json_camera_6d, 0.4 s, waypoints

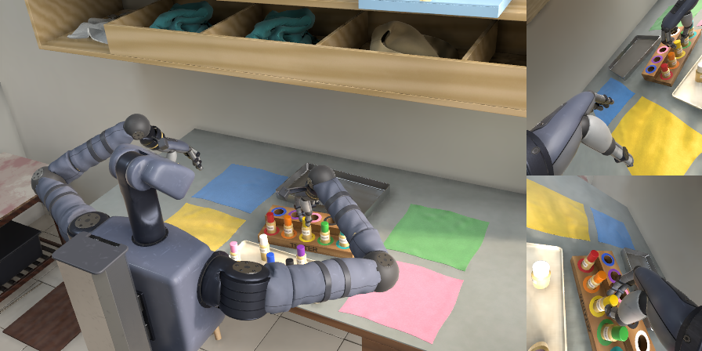R 125 129 1764, 9 85 52, -32 -46 82, 15, tips 15 30 124, 24 60 125, 6 61 126, -10 43 56, -22 42 51. L -242 -6 1805, 10 85 52, -77 39 -50, 96, tips 15 12 123, 21 -106 124, 4 -106 125, -13 -107 122, -28 -104 102. Base. Camera 1128, -10 -85 -52
{"right": {"position": [0.125, 0.129, 1.764], "rotation": [-0.942, 0.245, -0.231, -0.323, -0.464, 0.824], "gripper": 0.015, "thumb": [0.015, 0.030, 0.124], "index": [0.024, 0.060, 0.125], "middle": [0.006, 0.061, 0.126], "ring": [-0.010, 0.043, 0.056], "little": [-0.022, 0.042, 0.051]}, "left": {"position": [-0.242, -0.006, 1.805], "rotation": [0.627, 0.350, -0.696, -0.773, 0.391, -0.499], "gripper": 0.096, "thumb": [0.015, 0.012, 0.123], "index": [0.021, -0.106, 0.124], "middle": [0.004, -0.106, 0.125], "ring": [-0.013, -0.107, 0.122], "little": [-0.028, -0.104, 0.102]}, "base": [0.000, 0.000, 0.000]}

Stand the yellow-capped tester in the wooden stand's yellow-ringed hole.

{"right": {"position": [0.126, 0.136, 1.769], "rotation": [-0.941, 0.245, -0.231, -0.323, -0.464, 0.825], "gripper": 0.000, "thumb": [0.014, 0.039, 0.121], "index": [0.023, 0.055, 0.124], "middle": [0.006, 0.055, 0.124], "ring": [-0.010, 0.043, 0.055], "little": [-0.021, 0.041, 0.052]}, "left": {"position": [-0.242, -0.006, 1.805], "rotation": [0.626, 0.350, -0.696, -0.773, 0.391, -0.499], "gripper": 0.096, "thumb": [0.015, 0.012, 0.123], "index": [0.021, -0.106, 0.124], "middle": [0.004, -0.106, 0.125], "ring": [-0.013, -0.107, 0.122], "little": [-0.028, -0.104, 0.102]}, "base": [0.000, 0.000, 0.000]}
